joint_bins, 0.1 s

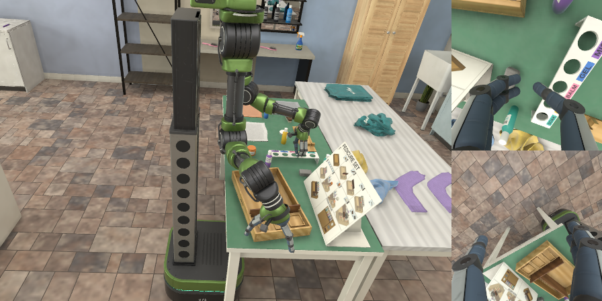R joints 80 0 111 31 -85 132, 208 -621 1075, 0 0 -100, -88 47 0, 126, tips 0 -75 146, 12 74 147, -12 74 147. L joints -21 9 77 -27 -105 -58, 476 105 929, 2 -13 -99, -25 96 -13, 20, tips 0 19 146, 12 -18 147, -12 -18 146. Torso joints 845. Base. Camera 10 -1308 1866, 4 83 -56, 100 -1 7

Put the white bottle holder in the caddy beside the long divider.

128 128 128 128 128 128 255 128 128 128 128 128 128 128 128 128 133 125 129 125 138 116 40 128 128 128 128 128 128 128 128 128 128 128 128 128
